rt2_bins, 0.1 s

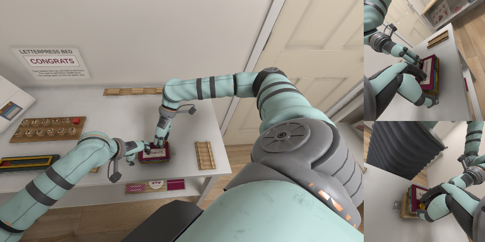R 368 -227 866, 1 0 -100, -36 93 0, 17, tips 13 26 104, 19 56 105, 3 56 105. L 367 -121 862, 1 -2 -100, -7 100 -2, 52, tips 13 -7 104, 18 -72 105, 3 -72 105. Base. Head -40 49. Camera 89 -51 1415, 45 -42 -79, -64 -77 5

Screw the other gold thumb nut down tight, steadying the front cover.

0 129 128 128 128 127 171 193 128 128 128 128 128 128 128 128 128 128 128 128 128 128 128 80 128 128 128 128 128 128 128 127 128 128 128 128 128 128
